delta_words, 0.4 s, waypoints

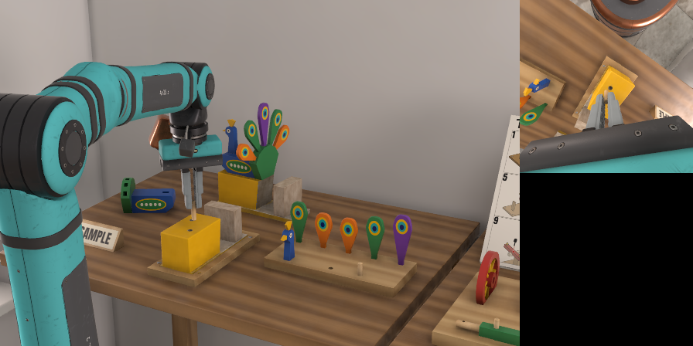R -135 597 1519, 1 100 -1, -97 1 -25, 7. Base. Camera 745, -1 34 94, 100 1 0

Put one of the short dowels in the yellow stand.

R left 9 down 13 away 1 tipaway 0 close 7 B500500500
